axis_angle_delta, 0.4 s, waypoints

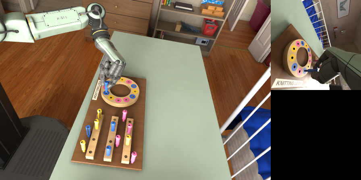R 459 52 81, -15 -57 -80, 93 -36 8, 0, tips 19 43 148, 22 69 150, 8 54 75, -14 51 68. Camera 573 -467 582, 0 71 -70, 98 13 13

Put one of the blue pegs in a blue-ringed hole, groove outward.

position: 0.0 0.0 -0.3; rotation: 0.18 0.12 -0.98 1.1; thumb: 0.1 0.9 -0.3; index: 0.1 -0.9 -0.3; middle: 0.0 0.0 0.0; ring: 0.0 -0.1 0.1
